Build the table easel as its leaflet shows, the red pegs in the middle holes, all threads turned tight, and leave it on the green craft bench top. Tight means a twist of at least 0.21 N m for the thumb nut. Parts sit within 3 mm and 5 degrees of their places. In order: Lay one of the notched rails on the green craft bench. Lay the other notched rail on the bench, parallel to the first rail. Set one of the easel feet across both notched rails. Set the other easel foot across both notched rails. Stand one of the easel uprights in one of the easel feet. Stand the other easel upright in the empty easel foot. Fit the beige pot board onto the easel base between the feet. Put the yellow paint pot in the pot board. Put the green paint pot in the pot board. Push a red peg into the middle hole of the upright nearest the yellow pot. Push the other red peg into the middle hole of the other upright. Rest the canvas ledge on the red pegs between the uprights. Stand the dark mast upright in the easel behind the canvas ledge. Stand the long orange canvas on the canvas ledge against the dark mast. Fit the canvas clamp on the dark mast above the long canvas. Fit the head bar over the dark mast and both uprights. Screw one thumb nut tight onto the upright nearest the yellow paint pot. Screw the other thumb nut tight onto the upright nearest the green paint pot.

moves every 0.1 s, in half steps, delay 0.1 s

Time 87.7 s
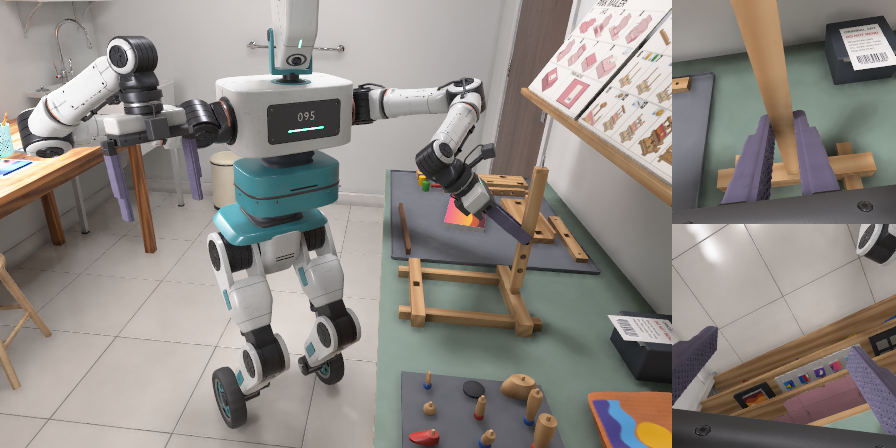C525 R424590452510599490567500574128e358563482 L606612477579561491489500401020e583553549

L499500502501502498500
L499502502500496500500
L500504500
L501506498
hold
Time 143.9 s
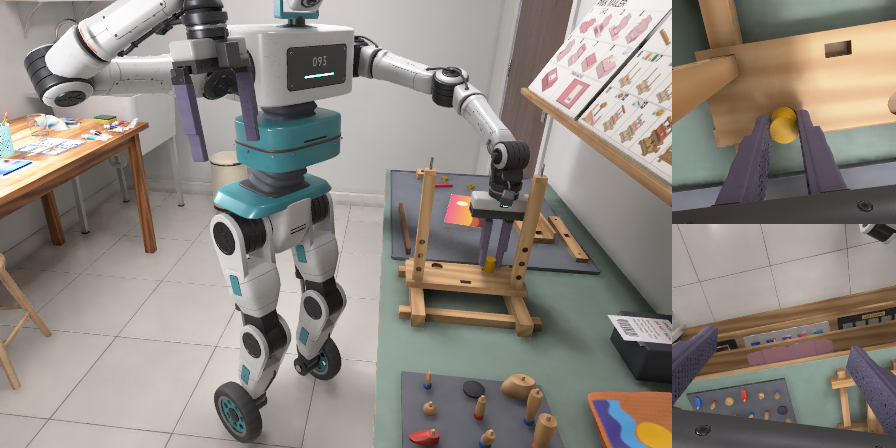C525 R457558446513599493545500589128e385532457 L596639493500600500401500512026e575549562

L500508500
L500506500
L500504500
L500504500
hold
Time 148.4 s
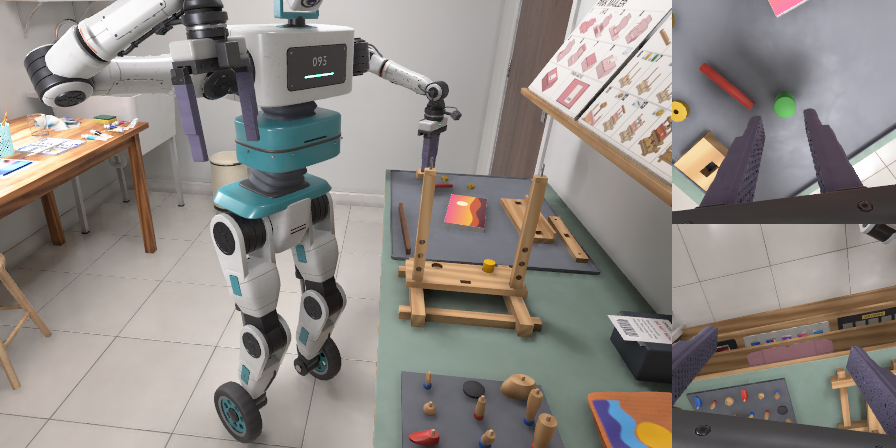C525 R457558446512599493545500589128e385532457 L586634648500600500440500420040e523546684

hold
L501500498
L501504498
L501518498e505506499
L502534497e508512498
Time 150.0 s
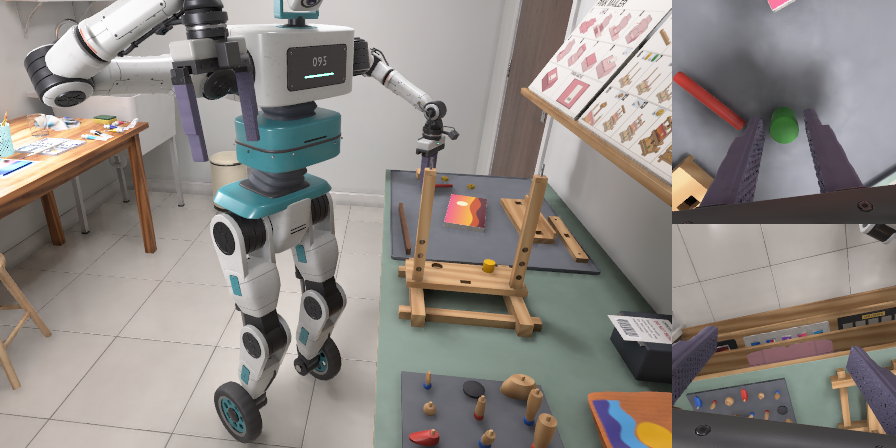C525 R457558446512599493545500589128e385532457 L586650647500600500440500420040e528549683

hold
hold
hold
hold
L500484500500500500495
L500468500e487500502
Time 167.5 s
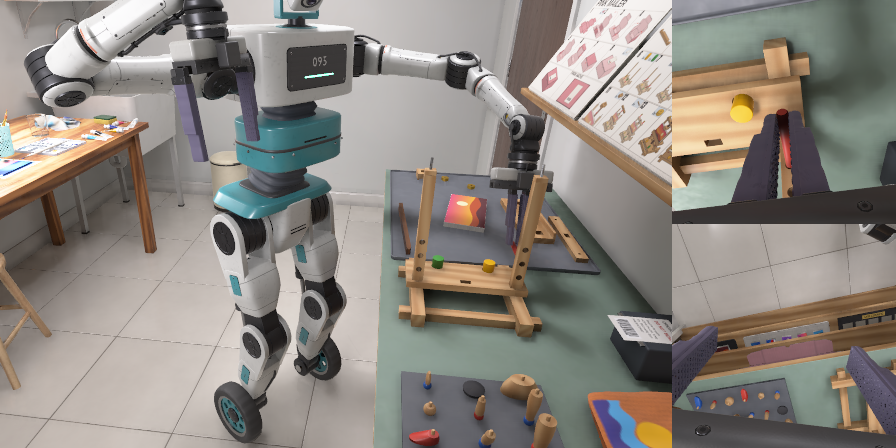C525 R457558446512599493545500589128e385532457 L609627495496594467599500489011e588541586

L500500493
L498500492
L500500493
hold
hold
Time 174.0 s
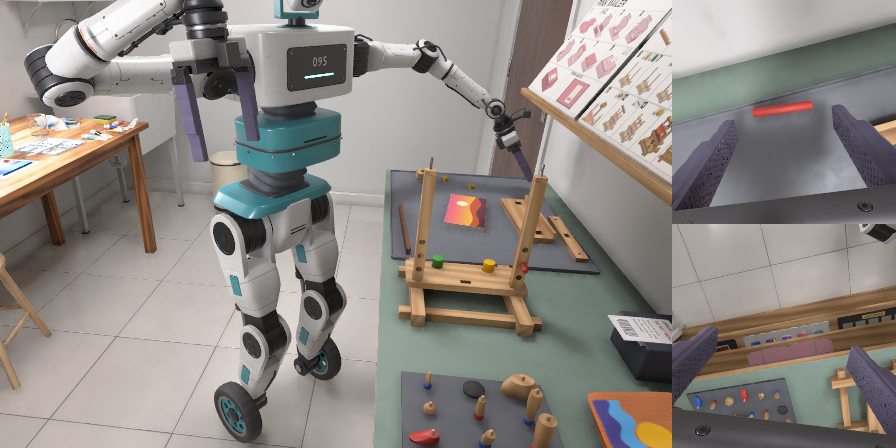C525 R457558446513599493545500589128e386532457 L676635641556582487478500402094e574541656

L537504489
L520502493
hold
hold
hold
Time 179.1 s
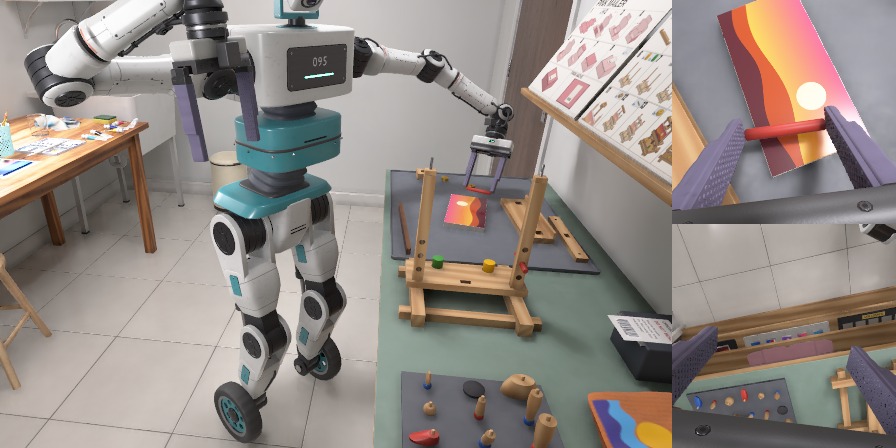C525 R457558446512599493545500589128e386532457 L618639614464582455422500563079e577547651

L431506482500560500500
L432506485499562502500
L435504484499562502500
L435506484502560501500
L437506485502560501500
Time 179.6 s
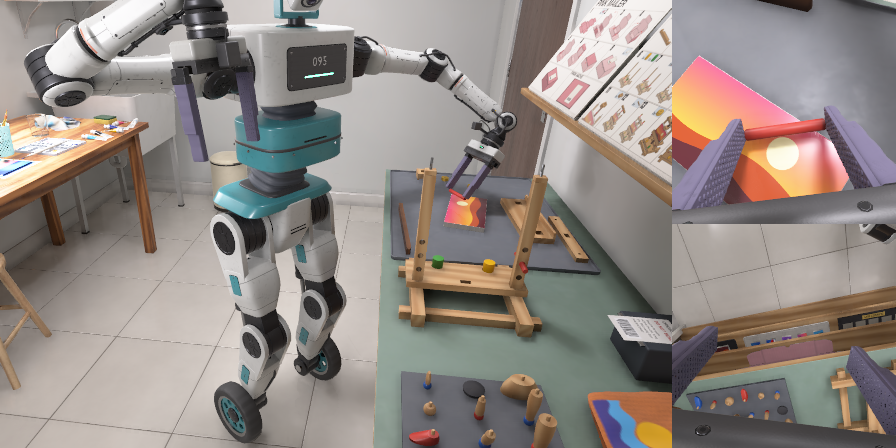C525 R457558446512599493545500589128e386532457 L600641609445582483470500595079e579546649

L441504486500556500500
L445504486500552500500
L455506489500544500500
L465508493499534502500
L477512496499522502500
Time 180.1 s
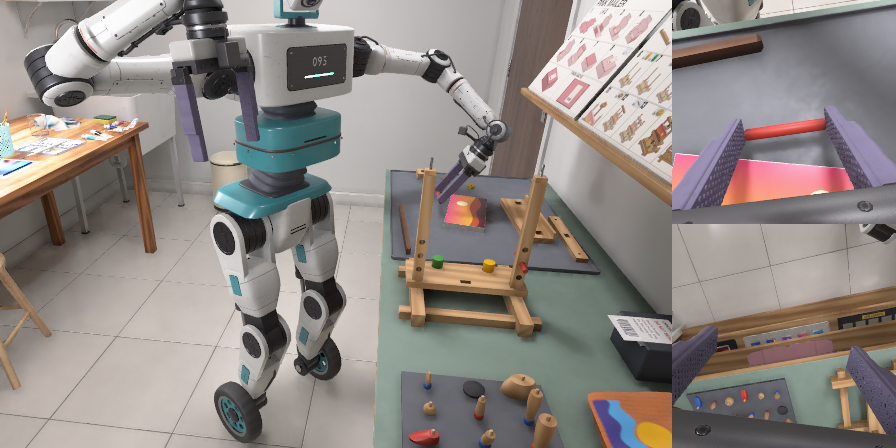C525 R457558446512599493545500589128e385532457 L587642606444582508513500599079e580547647

L486516496500514500500
L494512499500506500500
hold
hold
hold
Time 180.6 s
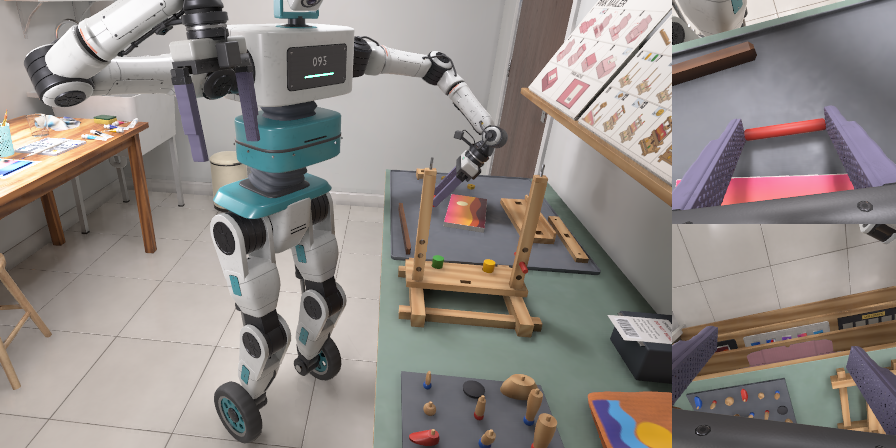C525 R457558446512599493545500589128e385532457 L584645606444582513522500597079e581548645

L498518499
L497536501
L497532501e507508485
L500518500
hold
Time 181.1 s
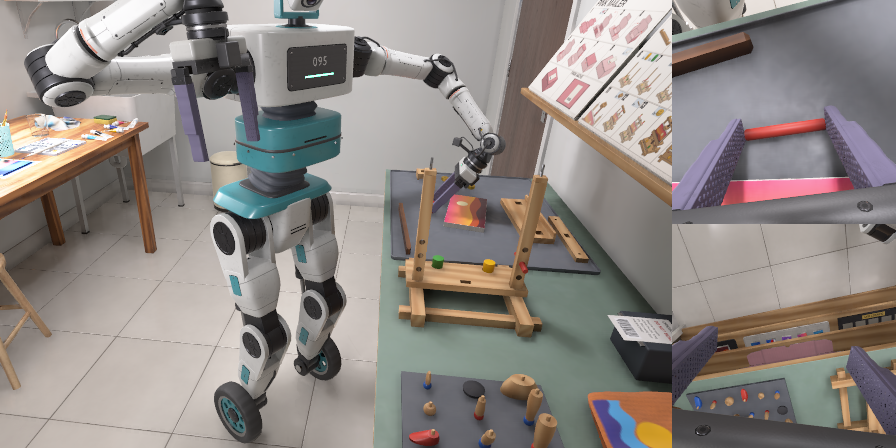C525 R457558446512599493545500589128e385532457 L584651605444582513522500598079e582550642

hold
hold
L500500500500502500515
hold
hold
hold
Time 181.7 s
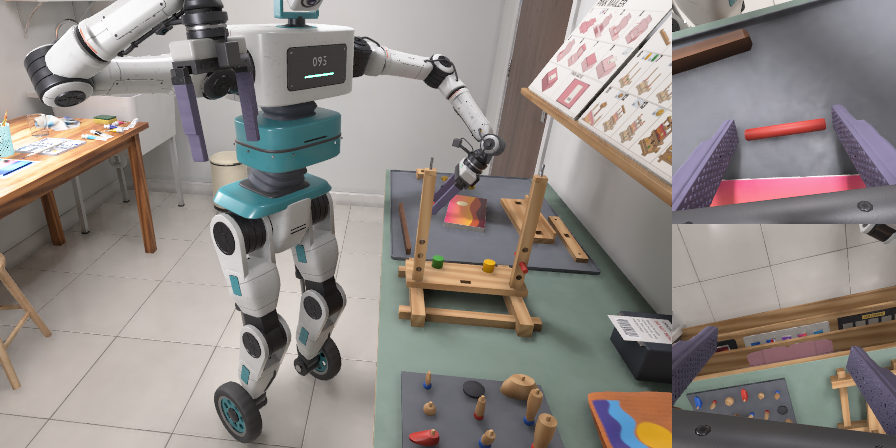C525 R457558446512599493545500589128e385532457 L584651605444582513523500597094e582550642

L500492500
L500478500
L500462500501498498500
L499448497499496497500
L499450495500486493500
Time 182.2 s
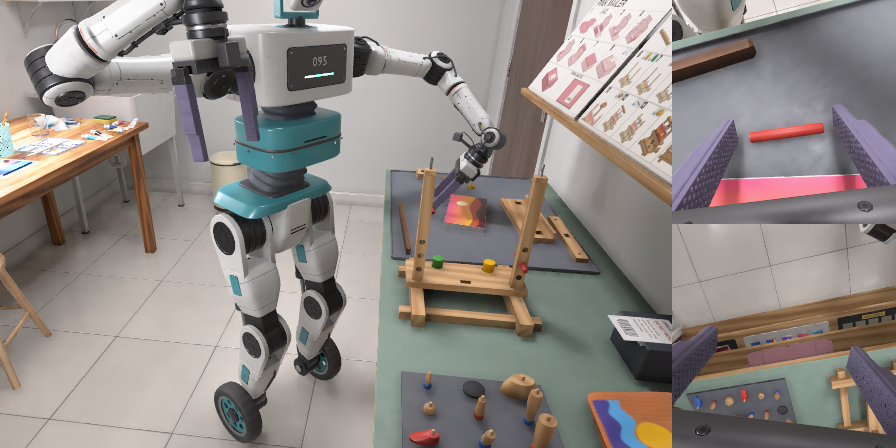C525 R457558446512599493545500589128e385532457 L584645605445582513522500598094e582548644

L501464491498472485500
L500478488497462477496
L501488487499456474500
L502494485502452473486
L503494488503450472500
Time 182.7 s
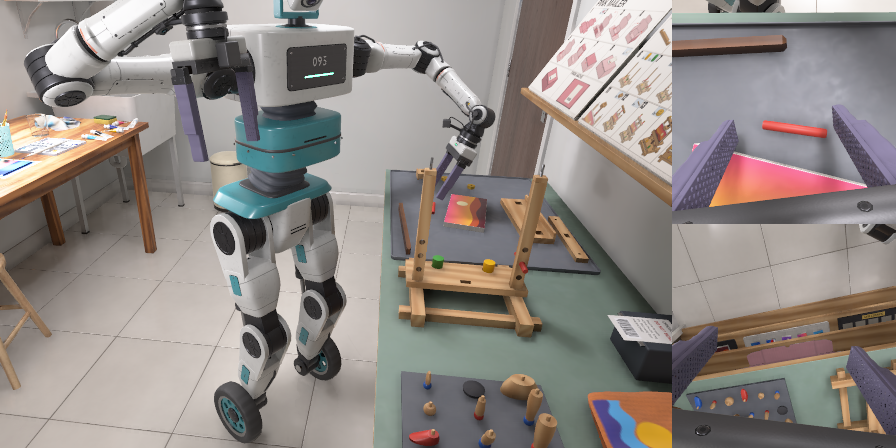C525 R457558446512599493545500589128e385532457 L584637602461592497490499600094e573541658

L502492489506450471476
L503492490510450471500
L503492490514450473490
L501492494517450475500
L502492497519448476490
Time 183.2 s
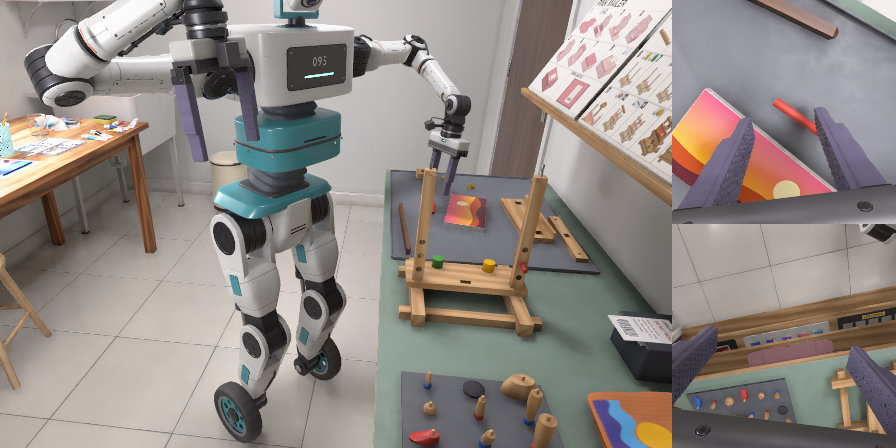C525 R457558446512599493545500589128e385532457 L585635600490599494445500584060e564538667

L502490497521448477500
L499490497521450480490
L498490499525450482500
L496490500525452485500
L496490500523454488500e546514443
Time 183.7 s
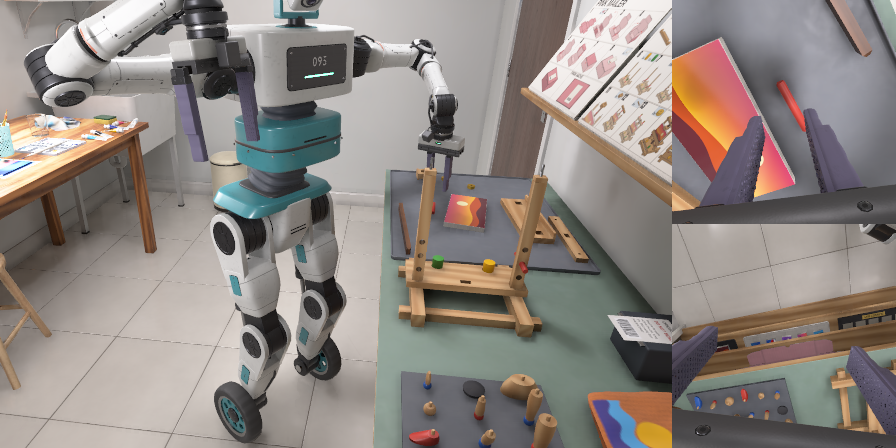C525 R457558446512599493545500589128e385532457 L585632599509598515413500549040e571540661

L495498501521460492500e539512446
L497508501517470494500
L496518500511480497500
L497526501505490499500
L499524502
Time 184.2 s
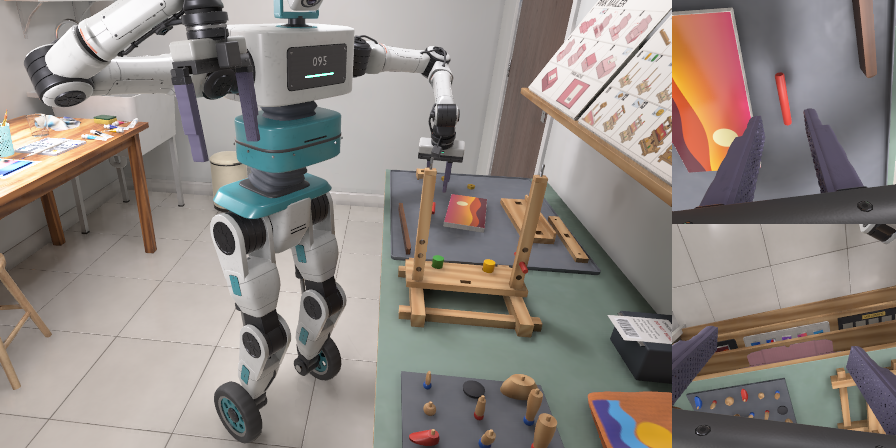C525 R457558446512599493545500589128e385532457 L583635599507594533402500521040e580545647

hold
hold
hold
L501518498
L501536498500502500500
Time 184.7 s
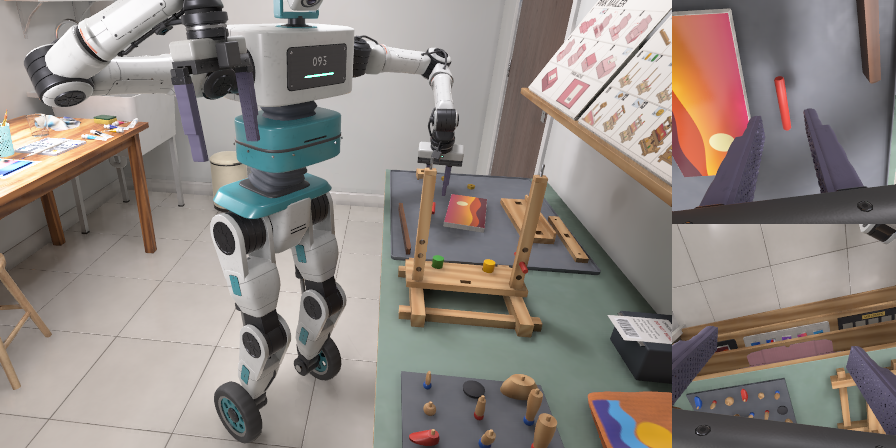C525 R457558446513599493545500589128e385532457 L583637599508594533402500521040e581545646

L499544497
L498544499
L500540500
L500534500e507506485
L500528500
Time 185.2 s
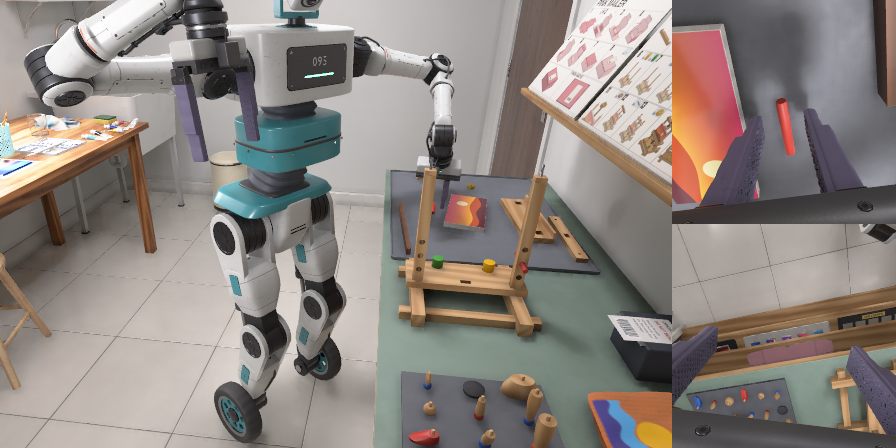C525 R457558446512599493545500589128e385532457 L583649599508594534402500522040e582549643

L503518499
L500510500
hold
hold
L500500500500500500460
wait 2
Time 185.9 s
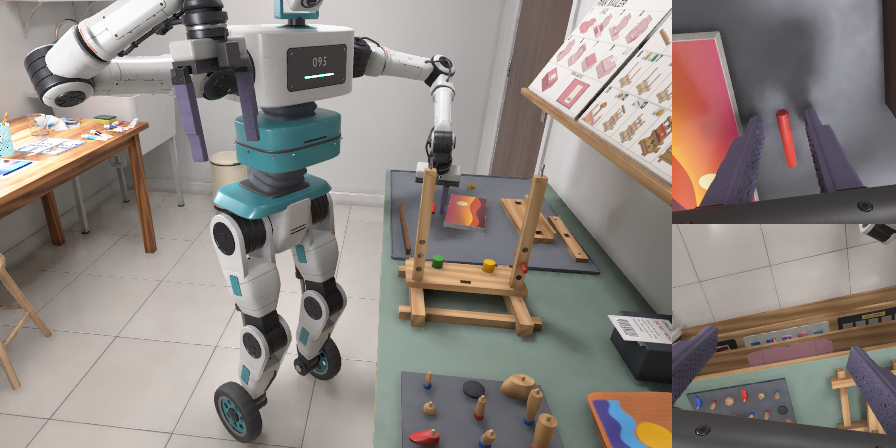C525 R457558446512599493545500589128e386532457 L583652599508594533403500522040e583550641

hold
hold
hold
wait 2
L500484500
L500466500
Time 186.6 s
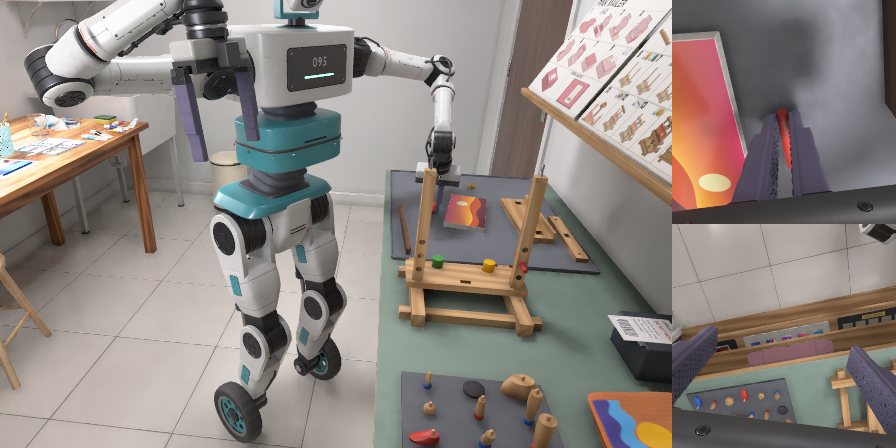C525 R457558446512599493545500589128e386532457 L583652599508594534403500522011e583550641

L500452500
L501442498500502500500
L505438484500514500500
L509442470502526501500
L514460453502540501500
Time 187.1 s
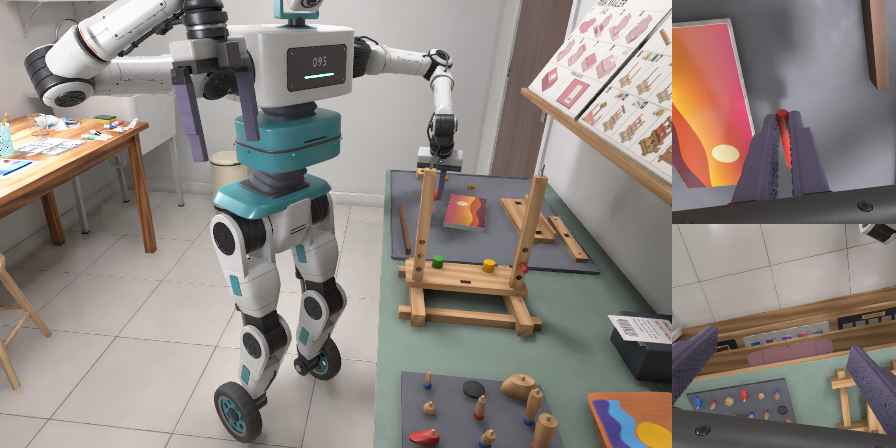C525 R457558446512599493545500589128e386532457 L584637596510594532404500530011e582545644

L518480439502552501500
L520490432500558500500
L518492431498560499500
L518492431498560499500e514496462
L518490431500558500500e513494463
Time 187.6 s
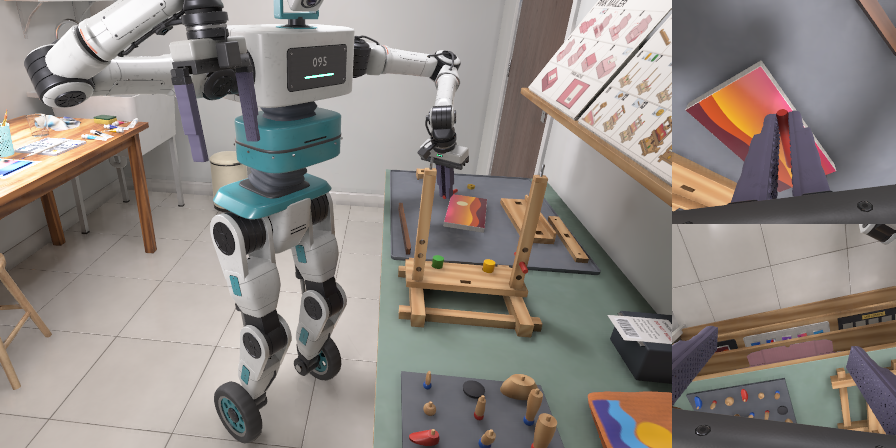C525 R457558446512599493545500589128e386532457 L589632581524594525428500569011e586546635

L517490429500558500500e512492465
L516492430500558500500
L510492433500558500500
L504490435498558499500
L498490438498558499500
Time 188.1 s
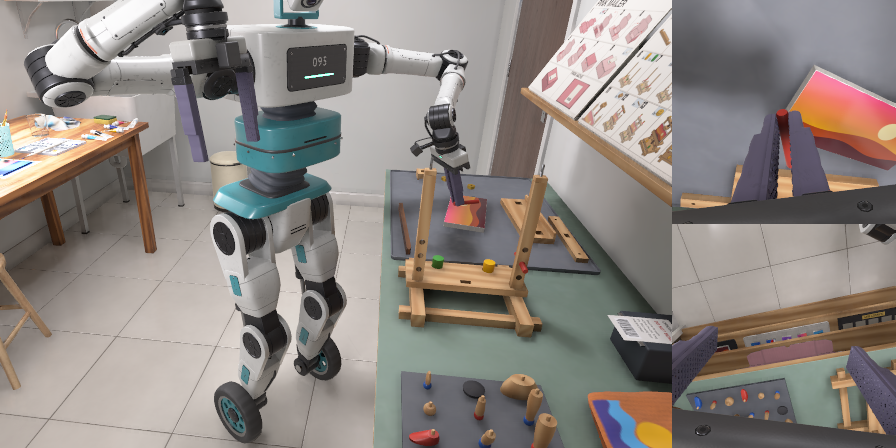C525 R457558446512599493545500589128e386532457 L593630562533594509476499597011e589544625

L490490438499560502500
L484490441500560500500
L479490445500558500500
L471490448500558500500
L464490451499558502500e502490489
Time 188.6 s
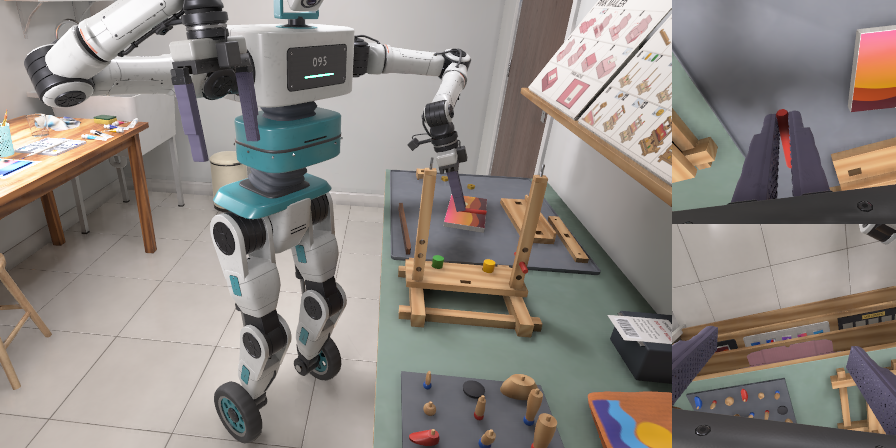C525 R457558446512599493545500589128e386532457 L590627545533594489532500595011e590543621

L458492454499558502500e502486485
L454492456500560500500
L449490457500560500500
L445490460500558500500
L445490460500558500500
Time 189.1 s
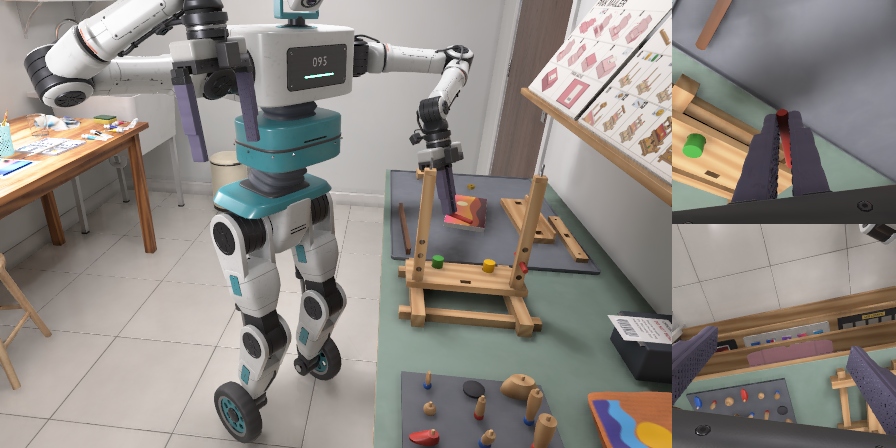C525 R457558446512599493545500589128e386532457 L578624532522594474578500563011e591540617

L445490460500558500500
L444490462499558502500
L445492460499558502500
L449498453500554500500
L454506444500546500500
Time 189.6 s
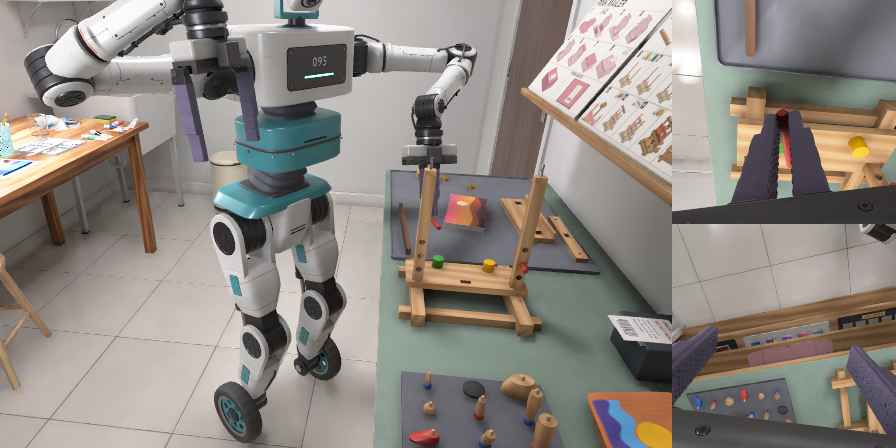C525 R457558446512599493545500589128e386532457 L562622521504594466599500512011e591538609

L468516444500528500500e497502440
L484522446500510500500
L492520455
L497516470
L500508484498500499500
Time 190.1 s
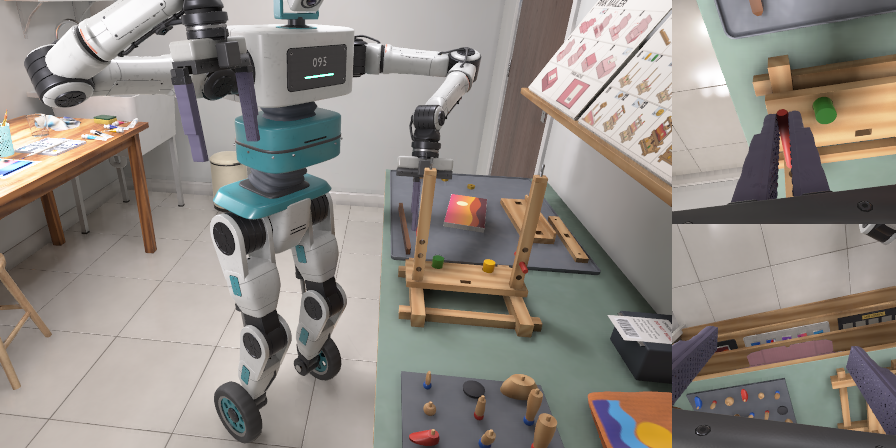C525 R457558446512599493545500589128e386532457 L554626507496594467599500489011e590540593

hold
hold
hold
L500500496
L499500490499498502500
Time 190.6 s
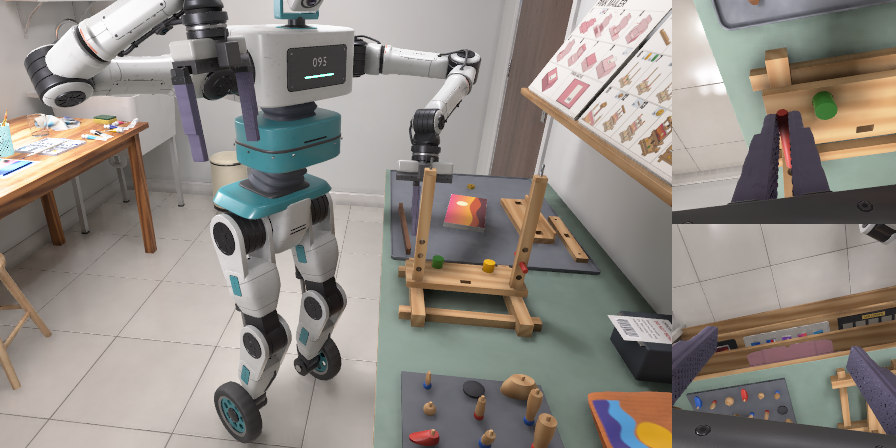C525 R457558446512599493545500589128e386532457 L554627505496594466599500489011e589541591

L497500489
L496500491
L498500492
L501500494
L501500494
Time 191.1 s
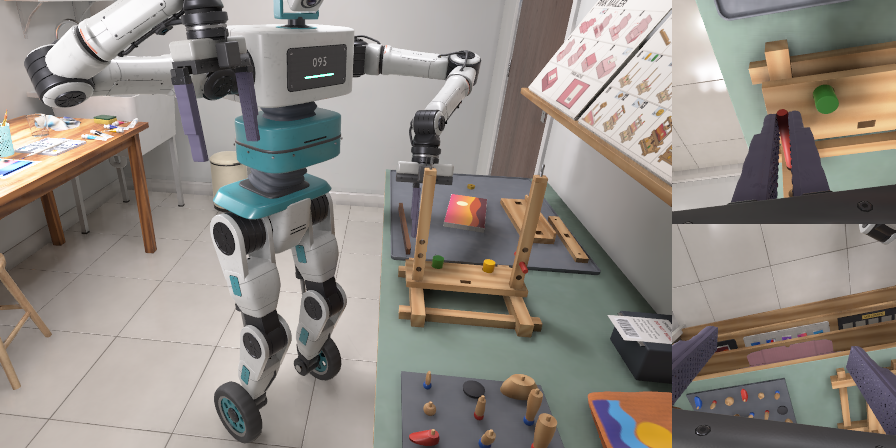C525 R457558446512599493545500589128e386532457 L554627502496594466599500489011e589541589

L499500495
L499500495
L500500493
L500500493
L500500493
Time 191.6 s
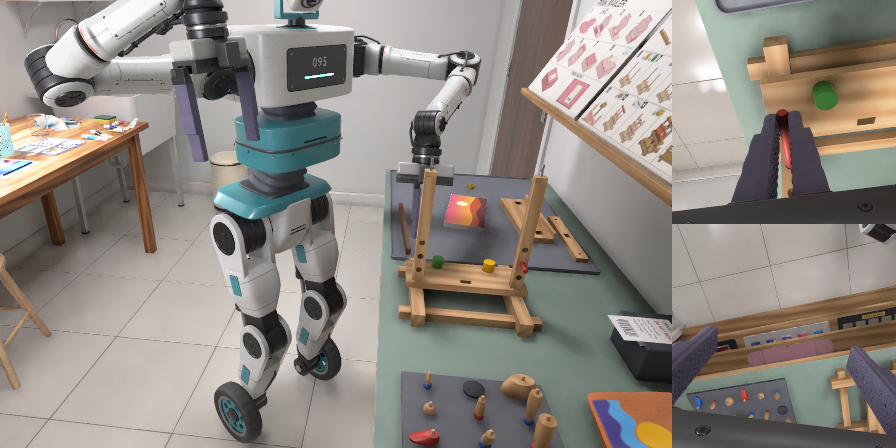C525 R457558446512599493545500589128e386532457 L554627500496594466599500489011e589541588

hold
hold
L500500500
hold
hold
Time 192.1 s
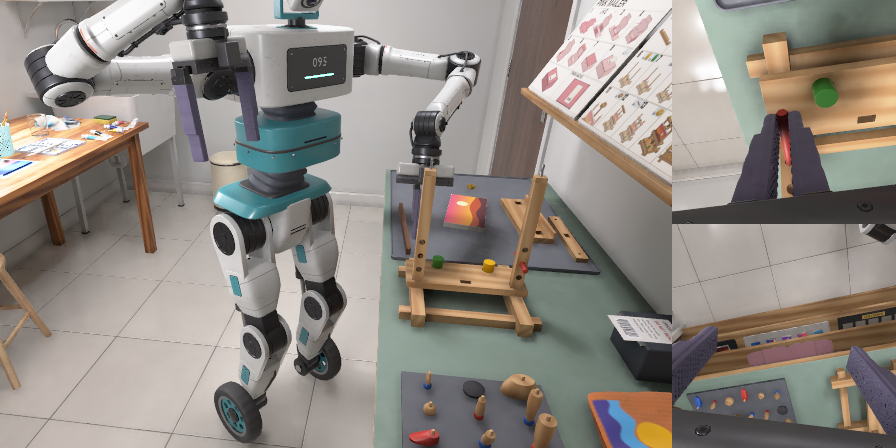C525 R457558446512599493545500589128e386532457 L554627500496594466599500489011e588541587

hold
L500500493
L498500485
L497500477
L497500475
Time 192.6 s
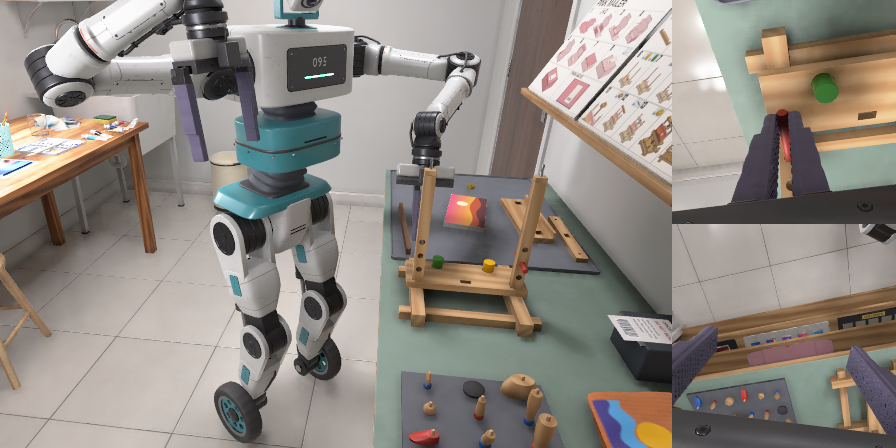C525 R457558446512599493545500589128e386532457 L553627497496594466599500489011e588542586

L497500477
L497500477
L499500478
L498498480
L498498487
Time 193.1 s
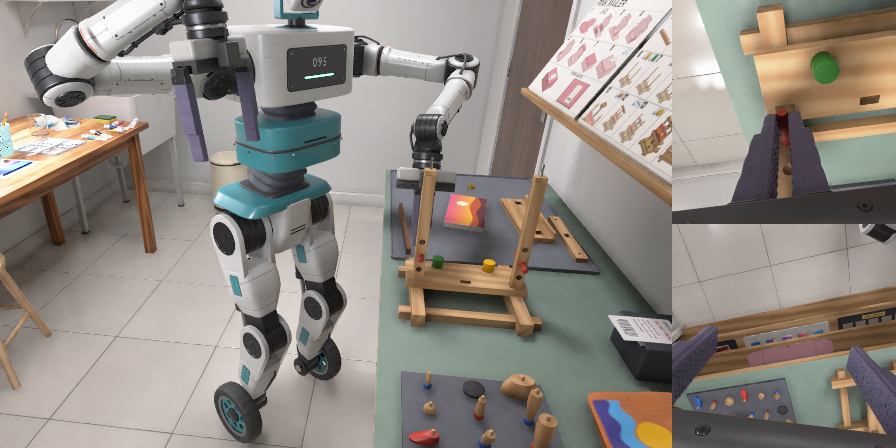C525 R457558446512599493545500589128e386532457 L553627491496594466599500489011e586542579

L498500492
hold
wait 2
L500500500500500500515
hold
hold
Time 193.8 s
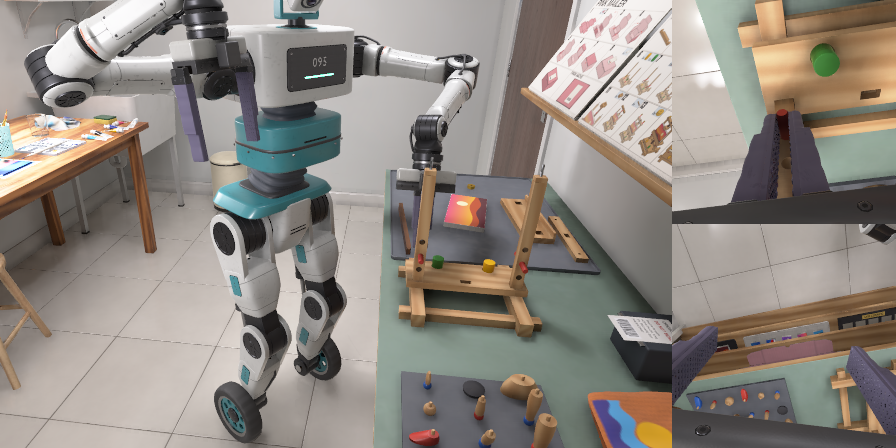C525 R457558446512599493545500589128e386532457 L552627489496594466599500489011e585543578

hold
hold
hold
L502496508
L504490521
L504482535
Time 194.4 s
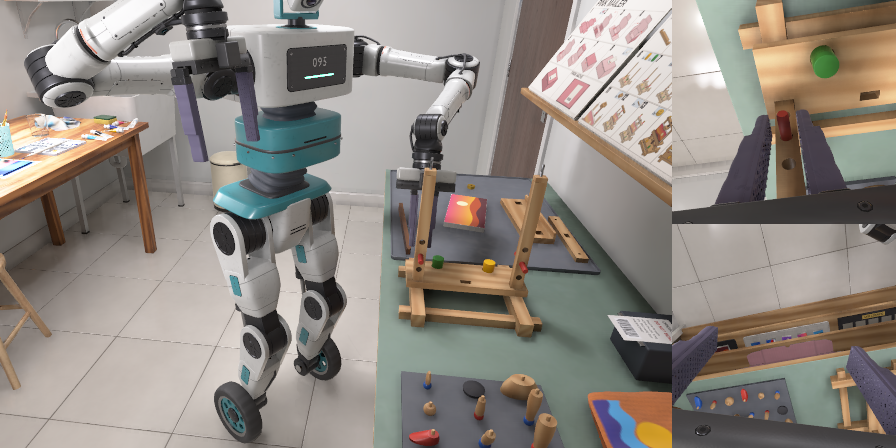C525 R457558445512599493545500589128e386532457 L553626491496594466599500489026e585542579

L506476548
L516474554503490499500
L536476557507476500500
L552480552513462501500
L561486546517452503500
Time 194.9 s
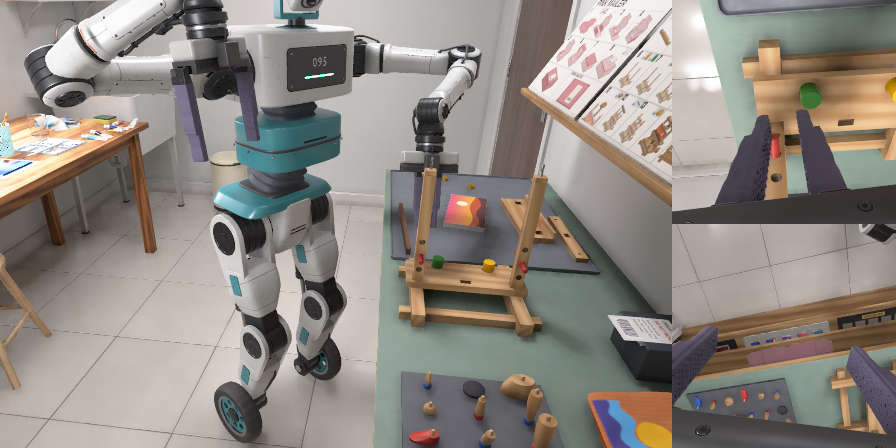C525 R457558446513599494545500589128e386532457 L559620505501595469600500502026e589538591

L567488540517446503500e502478513
L570490539517444503500
L569490541517444506500
L565490539515444509500
L565488539514444511500
